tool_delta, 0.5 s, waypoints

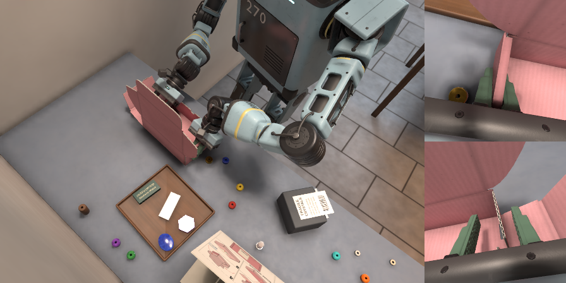R -149 919 665, -61 45 -65, -73 1 68, 48. L 11 949 512, -40 83 -40, -71 0 70, 10. Base. Camera 976, 7 86 51, 100 -8 0

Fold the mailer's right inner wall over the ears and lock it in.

R504510426499494500500 L499499502500502500499 B500500500
